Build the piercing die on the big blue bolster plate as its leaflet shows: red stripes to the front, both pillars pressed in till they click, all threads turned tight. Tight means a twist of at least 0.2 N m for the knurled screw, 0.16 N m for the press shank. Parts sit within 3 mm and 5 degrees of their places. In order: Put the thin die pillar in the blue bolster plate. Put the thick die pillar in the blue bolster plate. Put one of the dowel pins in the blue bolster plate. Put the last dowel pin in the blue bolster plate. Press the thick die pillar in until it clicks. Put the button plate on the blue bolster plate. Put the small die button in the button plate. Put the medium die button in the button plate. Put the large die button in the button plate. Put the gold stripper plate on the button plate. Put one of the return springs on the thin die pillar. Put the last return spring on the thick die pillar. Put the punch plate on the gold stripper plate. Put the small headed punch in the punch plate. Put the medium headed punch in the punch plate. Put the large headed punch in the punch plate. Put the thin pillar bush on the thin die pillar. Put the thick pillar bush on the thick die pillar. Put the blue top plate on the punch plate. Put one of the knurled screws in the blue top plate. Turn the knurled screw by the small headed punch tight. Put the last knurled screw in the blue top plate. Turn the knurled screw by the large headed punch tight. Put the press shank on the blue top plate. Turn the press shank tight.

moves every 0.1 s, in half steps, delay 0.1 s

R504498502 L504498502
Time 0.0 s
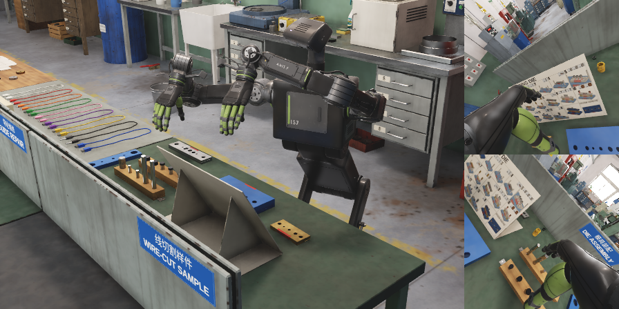C524 R441671722500600500451500413096t515488623i521606624m504606625r487607622l472604602e454669802 L496648658500600500550500587096t515512623i521394624m504394625r487393622l472396602e579623655

hold
R504496497
R503496495
R504496493e497504496
R505498491498498499500e497508489
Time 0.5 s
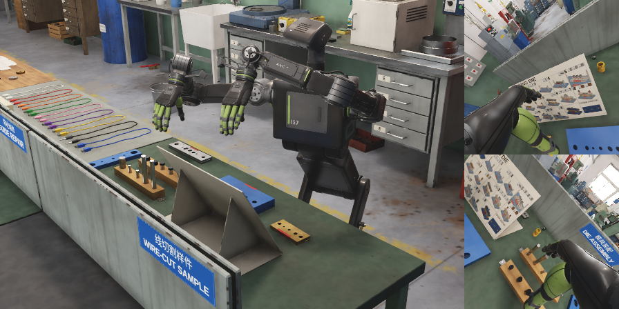C524 R441671721500600500451500413096t515488623i521606624m504606625r487607622l472604602e453668802 L496648658500600500550500587096t515512623i521394624m504394625r487393622l472396602e579623655

R505498489e497506489
R505496487499498497500e496502491
R506496485499498497500e495500488
R506496483498496499500e495500488
R506494480e493498483
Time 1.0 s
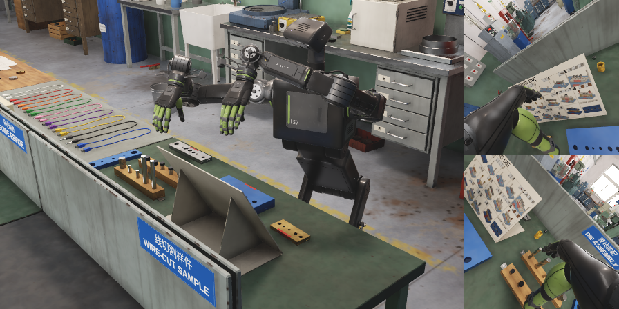C524 R442671717502600499453500412096t515488623i521606624m504606625r487607622l472604602e452668799 L496648658500600500550500587096t515512623i521394624m504394625r487393622l472396602e579623655

R506494480498498499500e494494486
R506494479498498499500e494494486
R505492478498498499500
R505492478498498499500e493494483
R504492479e494488486
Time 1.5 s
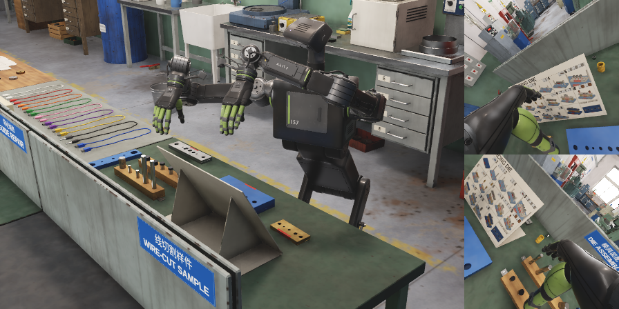C524 R443670711503600498455500411096t515488623i521606624m504606625r487607622l472604602e450665795 L496648658500600500550500587096t515512623i521394624m504394625r487393622l472396602e579623655

R504492479500498500500e494484486
R503490481e495480488
R502490483e496480494
R500490487e497480496
R499490488e496478498
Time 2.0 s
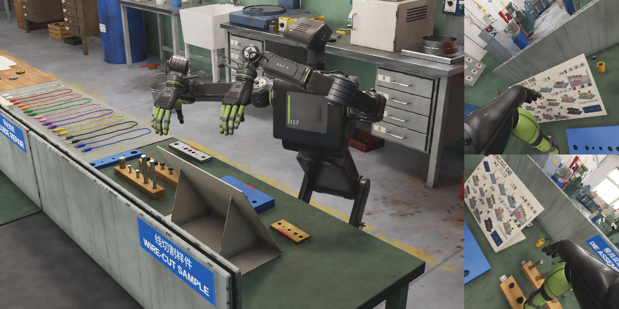C524 R443668706503600499456500410096t515488623i521606624m504606625r487607622l472604602e449662792 L496648658500600500550500587096t515512623i521394624m504394625r487393622l472396602e579623655

R499490488499502502500e496478498
R498490490501504503500e499482497 Le496500503
R496490491e497484496
R495492493500502500500e500484500 Le496498503
R496492495499502502500e504482502
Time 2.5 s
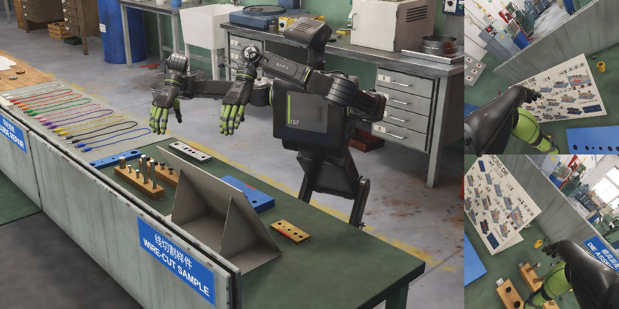C524 R441666703502600500455500411096t515488623i521606624m504606625r487607622l472604602e448657791 L496648658500600500550500587096t515512623i521394624m504394625r487393622l472396602e579623655

R496492500501504503500e504486502
R496492500e503486504
R496492500499504502500e501492503
R496492498e502492501
R498496499500502500500e503490504
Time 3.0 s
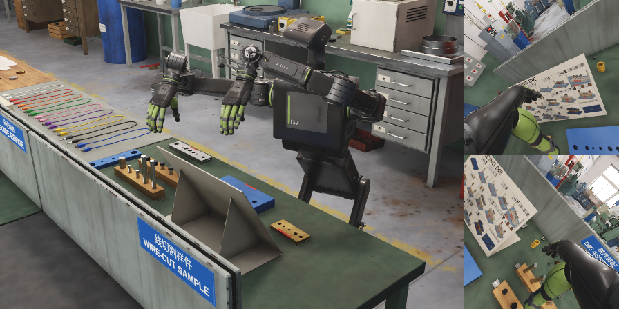C524 R439665702500600500452500412096t515488623i521606624m504606625r487607622l472604602e449653791 L496648658500600500550500587096t515512623i521394624m504394625r487393622l472396602e579623655

R499494502
R499494502
hold
hold
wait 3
R505496503
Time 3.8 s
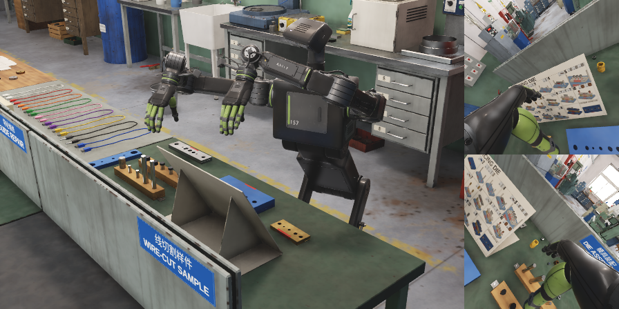C524 R438664702501600500451500413096t515488623i521606624m504606625r487607622l472604602e449652791 L496648658500600500550500587096t515512623i521394624m504394625r487393622l472396602e579623655

hold
hold
R504496500
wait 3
Ri501500500m501500500r500484501l500495502
Ri502500500r500456492l502471507
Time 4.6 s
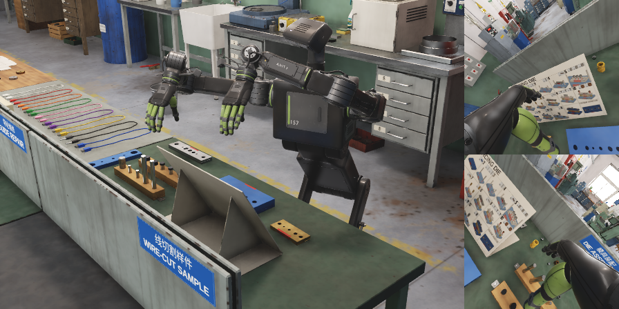C524 R439664702501600500451500413096t515488623i521606624m504606625r487606622l472604602e449652791 L496648658500600500550500587096t515512623i521394624m504394625r487393622l472396602e579623655

Ri502500500m502500500r502439465l506443491
Rr503454448l507443463
Rl504469455
Rl501493468
Rl500500490
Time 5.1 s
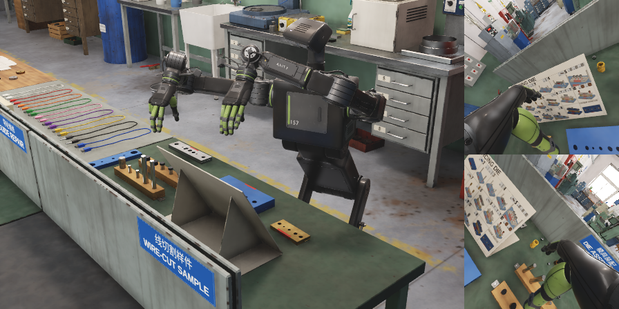C524 R439664702501600500451500413096t515488623i523606624m506606625r490540571l478539564e449652791 L496648658500600500550500587096t515512623i521394624m504394625r487393622l472396602e579623655

R502498501t500503501i500496501m500496500r500501496l501500495 L504498500
R493512496t500512501i500485501m500488500r500501496 L522502493
R480532487502496501500m500488500 L543508482e542492479
R467554476501490503500t500512500i501489500m500488500 L569514470e568492468
R457568469499486502500t500511500i501489500m500488500 L589518462e583508457
